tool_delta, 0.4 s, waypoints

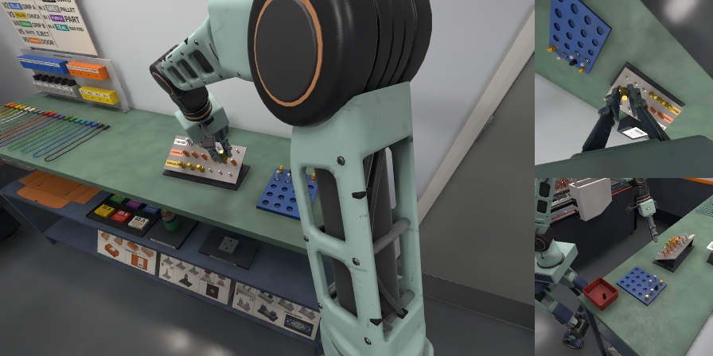R -126 401 559, 12 91 39, -82 32 -48, 17. Base. Camera 561, 0 66 75, 100 0 0

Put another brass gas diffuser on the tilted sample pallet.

R461559532509491495483 B500500500
